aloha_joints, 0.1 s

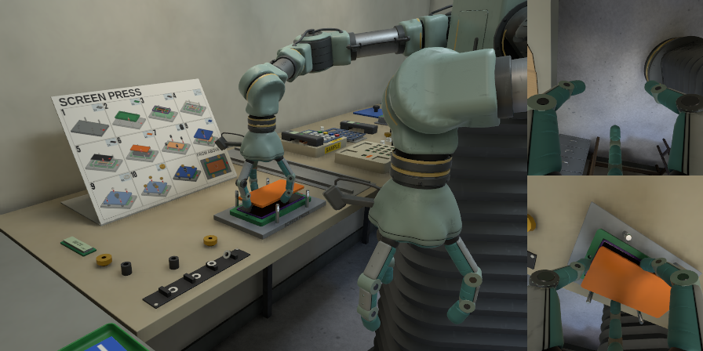R joints 83 3 -99 75 -123 95 -10, 514 50 857, 0 0 -100, -58 -81 0, 81, tips 0 -47 147, 42 24 146, -42 25 147. L joints 49 96 -61 118 -121 94 -82, 304 506 920, -1 1 -100, 20 -98 -1, 95, tips 0 55 146, 48 -28 146, -48 -27 147. Torso joints 376. Base. Camera 430 952 1229, 8 -94 -34, -100 -9 0
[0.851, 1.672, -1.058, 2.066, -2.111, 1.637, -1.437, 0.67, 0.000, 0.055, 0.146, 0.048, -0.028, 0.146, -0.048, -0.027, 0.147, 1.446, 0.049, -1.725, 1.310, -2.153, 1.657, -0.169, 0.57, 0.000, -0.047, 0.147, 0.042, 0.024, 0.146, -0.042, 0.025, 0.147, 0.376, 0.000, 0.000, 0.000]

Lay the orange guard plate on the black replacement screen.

[0.851, 1.672, -1.058, 2.066, -2.111, 1.637, -1.437, 0.67, 0.000, 0.056, 0.146, 0.048, -0.028, 0.146, -0.048, -0.027, 0.147, 1.417, 0.043, -1.735, 1.290, -2.166, 1.633, -0.166, 0.46, 0.000, -0.045, 0.147, 0.038, 0.022, 0.147, -0.038, 0.023, 0.146, 0.376, 0.000, 0.000, 0.000]
